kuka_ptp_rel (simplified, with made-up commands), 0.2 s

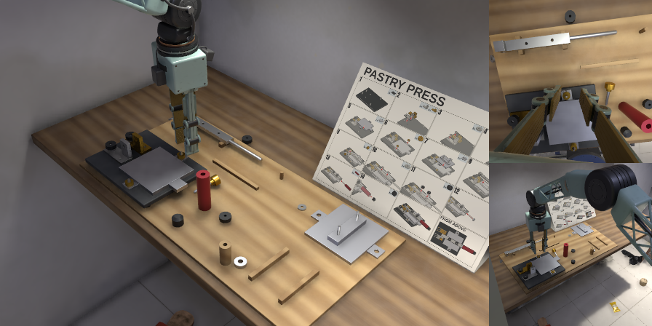R joints -1 63 58 0 57 17, 1061 20 87, 2 0 -100, -27 -96 0, 44. Torso joints 153. Base. Camera 382 -864 844, 56 57 -60, 71 -70 0

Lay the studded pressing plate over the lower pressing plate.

PTP_REL {A1 1.92, A2 -0.26, A3 0.02, A4 -0.05, A5 -0.86, A6 -3.09}
